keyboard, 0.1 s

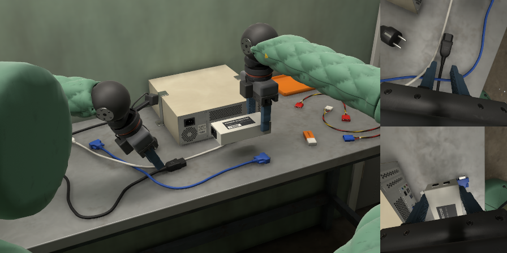R 145 546 966, 1 100 0, 36 0 -93, 61. L -117 590 867, 36 91 22, 51 0 -86, 29. Camera 1436, -3 50 87, 100 5 0

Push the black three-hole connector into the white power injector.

R> x10 L> d3 f8 w1
